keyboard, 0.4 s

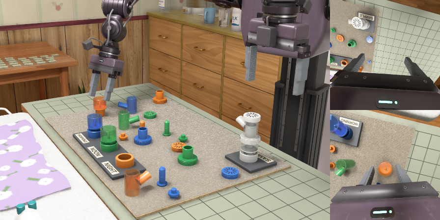R -205 432 1301, -22 94 -26, -76 0 65, 58. L 220 246 835, 0 100 0, 61 0 -79, 110. Base. Camera 1371, 0 35 94, 100 -1 0

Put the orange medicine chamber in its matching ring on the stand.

R> f20 s1
